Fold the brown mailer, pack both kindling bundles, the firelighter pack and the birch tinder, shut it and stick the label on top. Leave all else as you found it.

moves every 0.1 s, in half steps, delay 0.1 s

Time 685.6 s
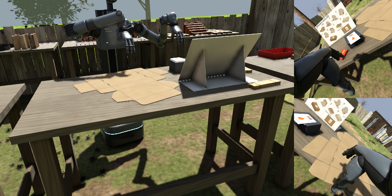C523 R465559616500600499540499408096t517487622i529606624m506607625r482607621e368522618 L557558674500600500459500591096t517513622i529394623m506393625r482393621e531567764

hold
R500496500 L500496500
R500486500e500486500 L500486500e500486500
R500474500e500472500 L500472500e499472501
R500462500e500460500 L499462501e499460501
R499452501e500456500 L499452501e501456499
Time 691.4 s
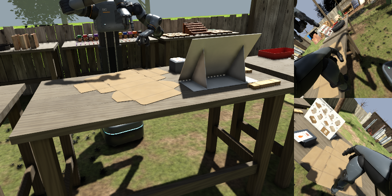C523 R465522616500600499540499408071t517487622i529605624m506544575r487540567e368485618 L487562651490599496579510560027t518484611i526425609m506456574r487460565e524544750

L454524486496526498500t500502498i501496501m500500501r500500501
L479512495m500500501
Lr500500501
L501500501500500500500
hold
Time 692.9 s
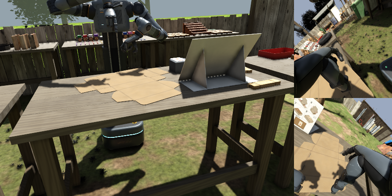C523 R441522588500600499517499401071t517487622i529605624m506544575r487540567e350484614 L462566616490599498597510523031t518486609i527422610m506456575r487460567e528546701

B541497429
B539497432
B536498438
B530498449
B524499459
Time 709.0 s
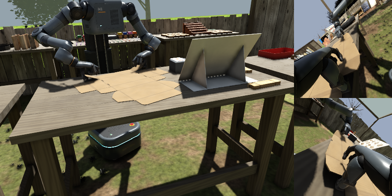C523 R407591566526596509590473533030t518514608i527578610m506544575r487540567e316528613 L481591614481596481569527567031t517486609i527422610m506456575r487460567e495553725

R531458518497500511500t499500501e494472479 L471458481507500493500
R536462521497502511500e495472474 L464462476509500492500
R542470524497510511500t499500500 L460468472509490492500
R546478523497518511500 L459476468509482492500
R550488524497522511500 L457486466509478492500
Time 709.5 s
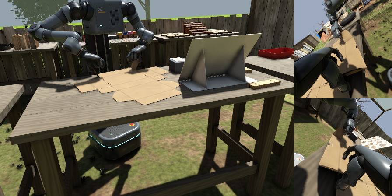C523 R417581571515599505594484529031t517514609i527578610m506544575r487540567e314522608 L473582608488599488567517572031t517486609i527422610m506456575r487460567e495554717

R550498524497524508500 L457498466507476493500
R546510523497524506500 L461512468504476496500
R540520520499524501500t501500500 L466522469501476499500t501499500
R533530515500524500500 L472530477500478500500
R524538511500522500500 L481536482499478499500
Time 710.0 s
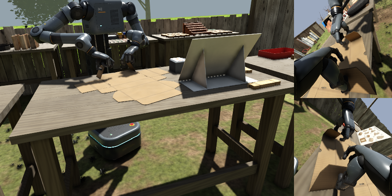C523 R429583577510599501599490508031t517514609i527578610m506544575r487540567e317526605 L462584600495599492550510586031t517486609i527422610m506456575r487460567e488559709

R517540503499522499500 L490540487499478499500
R511542500499522499500 L495542491499476501500
R504536499500524500500 L500536494499476501500
R500528497500522500500 L504528499500480500500
R499516499500512500500 L504516499499488499500t499501501
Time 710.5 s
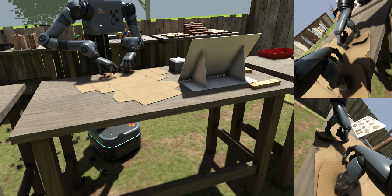C523 R432593577510599499598490486031t518514609i527578610m506544575r487540567e322538615 L460594597496599490531511595030t518485609i527422610m506456575r487460567e478562711

R499502499 L503502500
R497470497 L504468502e494502497
R496438496t500499501 L504436502
R497444497 L503444503500500500500
R499470499 L501468501
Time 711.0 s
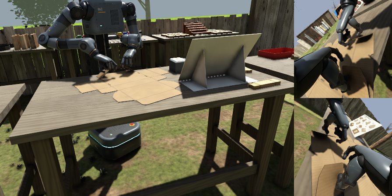C523 R432586577510599499598489483031t517514609i527578610m506544575r487540567e321538617 L461586597497599489527511596031t517486609i527422610m506456575r487460567e475563711

R500484500 L503484500
R500486497 L503486500t500500499
R500486497 L503486500
R499486499 L503486500
R499486499 L503486500
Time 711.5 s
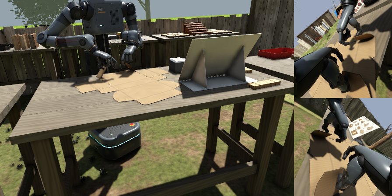C523 R431581576510599499598489483031t517514609i527578610m506544575r487540567e320536615 L462582597497599490527511596031t517486609i527422610m506456575r487460567e476563710

R500486497 L503486500
R500486497 L501486499
R500486497 L501486499
R500484494497500500500e511520517 L501486501
R505480490494502500500e549574567 L501486501
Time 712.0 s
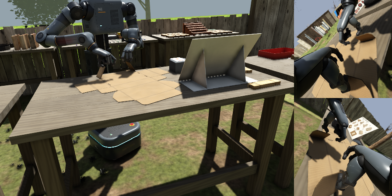C523 R431577575510599498598490483031t517514609i527578610m506544575r487540567e320535614 L463578597497599490527511596031t517486609i527422610m506456575r487460567e477563708

R503482492e594612609 L503486500
R497488500501500501500e631610627 L504486502
R494490503e641582612 L504486502
R497486497e633552580 L503486500500502500500
R499484496e630532562 L503486500
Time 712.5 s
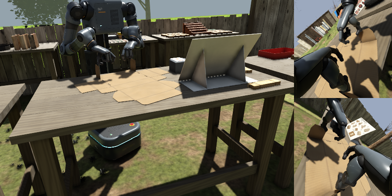C523 R431573574511599497598489483031t517514609i527578610m506544575r487540567e345558640 L463574597497599490527511596031t517486608i527422610m506456575r487460567e478562707

R497488494501496501500e616518539 L511484498
R490486454501492501500e542514455 L551480487500506500500
R482482405501488501500e460506367 L597478477500512500500
R476486372500484500500e436488338 L621488465501516499500
R476500363500484500500e467478360 L626504459501516499500
